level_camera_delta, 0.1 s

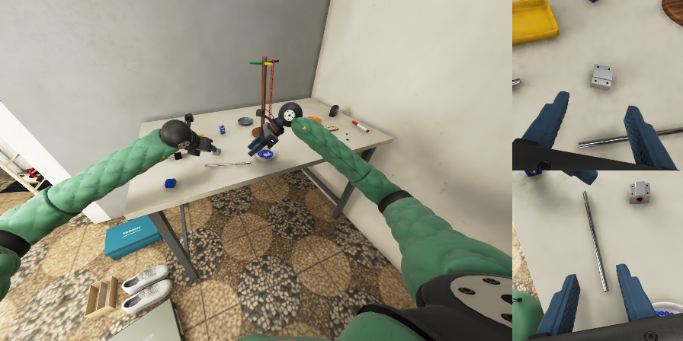R -20 396 604, -70 71 -4, -7 -1 100, 40. L -209 396 612, 15 69 71, 98 0 -21, 60. Camera 472, 0 65 76, 100 0 0

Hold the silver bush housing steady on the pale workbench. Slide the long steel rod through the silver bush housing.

R492511503500496498500 L508509505500499500500
